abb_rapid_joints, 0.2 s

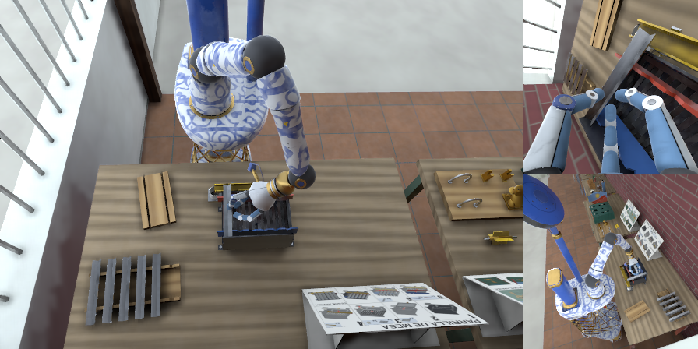R joints -35 44 -1 105 -44 66 -23, 459 74 152, 7 -73 -68, 6 68 -73, 19, tips 0 -20 147, 14 8 147, -15 8 147. Torso joints 560. Base. Camera 868 76 1114, -48 8 -87, 6 100 6
MoveAbsJ [-35.1,43.6,-1.5,104.7,-43.7,66.1,-23.4], vmax, fine, tool0;
g_MoveTo 19.5;
Set_thumb [0.0,-19.8,147.3];
Set_index [14.3,8.3,146.7];
Set_middle [-14.7,8.3,146.5];
Set_torso [560.4];
Set_base [0.0,0.0,0.0];

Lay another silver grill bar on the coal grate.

MoveAbsJ [-33.3,39.2,-1.5,104.1,-43.2,68.8,-28.3], vmax, fine, tool0;
g_MoveTo 18.4;
Set_thumb [0.0,-17.5,146.5];
Set_index [14.5,8.6,146.7];
Set_middle [-15.3,8.4,146.5];
Set_base [0.0,0.2,0.0];
